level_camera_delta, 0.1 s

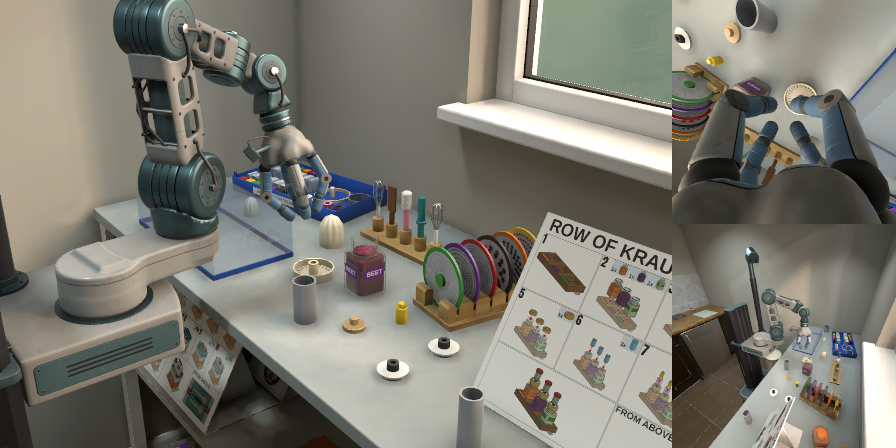R -70 547 1368, 26 95 -17, -22 23 95, 32, tips 0 -25 157, 25 0 157, 0 25 157, -25 0 157. Base. Camera 701, 0 39 92, 100 1 0

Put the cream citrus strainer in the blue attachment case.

R493505505500501496501t500500500i500500500m500500500r500500500 B500500500
